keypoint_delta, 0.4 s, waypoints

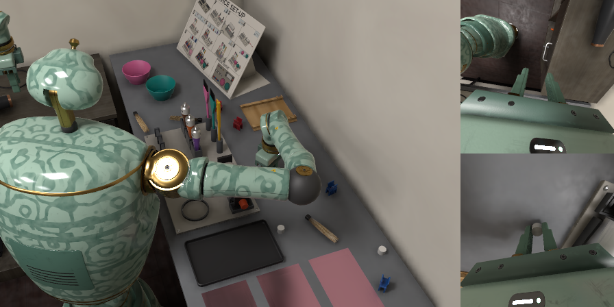R 131 1136 1054, 0 100 -1, -64 -1 -77, 20. L -647 897 1205, 0 100 0, -31 0 95, 36. Base. Camera 1160, 0 70 71, 100 0 0

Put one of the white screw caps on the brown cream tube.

R432374552486501500518501501 L500500500 B500500500
